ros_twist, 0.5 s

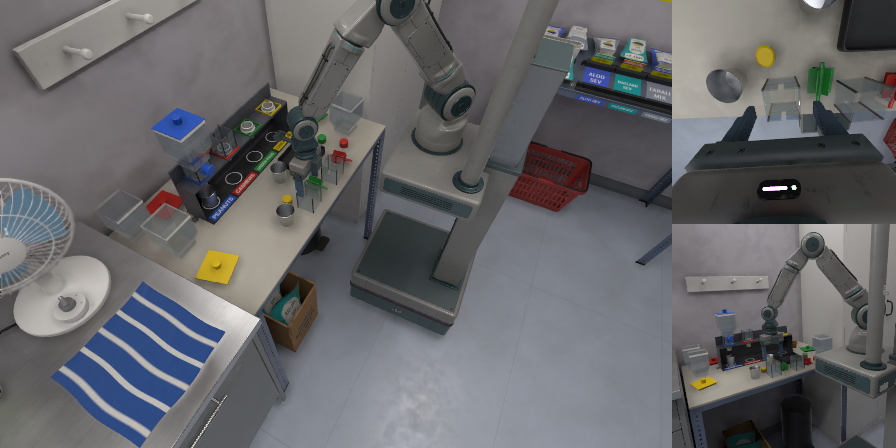R 364 324 101, 0 0 -100, 1 -100 0, 82. Base. Camera -49 995 940, 26 -54 -80, -90 -43 0

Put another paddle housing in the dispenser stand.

twist: {linear: {x: -0.003, y: 0.005, z: -0.057}, angular: {x: 0.00, y: 0.00, z: 0.00}}
gripper: {position: 0.082}
cmd_vel: {linear: {x: 0.000, y: 0.000}, angular: {z: 0.000}}
